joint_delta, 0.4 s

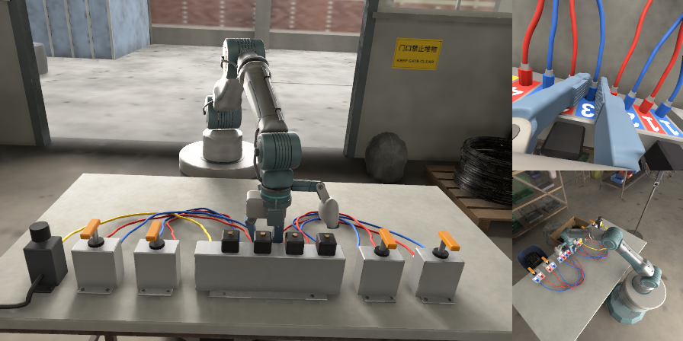R joints -13 49 67 0 65 14, 697 161 850, -1 0 -100, 1 100 0, 13. Torso joints 62. Base. Camera 1412 102 1369, -91 2 -40, 0 100 4

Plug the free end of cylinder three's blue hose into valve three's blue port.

R500489504503504499515 B500500500
